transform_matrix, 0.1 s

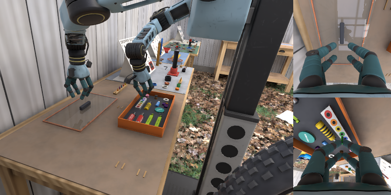R 294 -62 74, -15 -30 -94, 89 -45 0, 1, tips 19 -8 131, 19 9 132, -19 7 131, -19 -7 131. L 520 134 89, 0 0 -100, -100 -5 0, 26, tips 18 21 131, 19 -21 131, -19 -21 131, -19 21 131. Base. Camera 36 707 422, 28 -86 -42, -94 -34 8
right matrix: 0.420 0.894 -0.154 0.294 0.841 -0.448 -0.303 -0.062 -0.340 -0.002 -0.940 0.074; gripper: 0.001; thumb: 0.019 -0.008 0.131; index: 0.019 0.009 0.132; middle: -0.019 0.007 0.131; ring: -0.019 -0.007 0.131
left matrix: 0.051 -0.999 -0.002 0.520 -0.999 -0.051 0.000 0.134 0.000 0.002 -1.000 0.089; gripper: 0.026; thumb: 0.018 0.021 0.131; index: 0.019 -0.021 0.131; middle: -0.019 -0.021 0.131; ring: -0.019 0.021 0.131
base: 0.000 0.000 0.000

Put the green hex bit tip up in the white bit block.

right matrix: 0.413 0.898 -0.154 0.293 0.841 -0.441 -0.313 -0.061 -0.349 -0.001 -0.937 0.059; gripper: 0.000; thumb: 0.019 -0.007 0.131; index: 0.019 0.004 0.130; middle: -0.019 0.006 0.130; ring: -0.019 -0.007 0.130
left middle: -0.019 -0.022 0.131
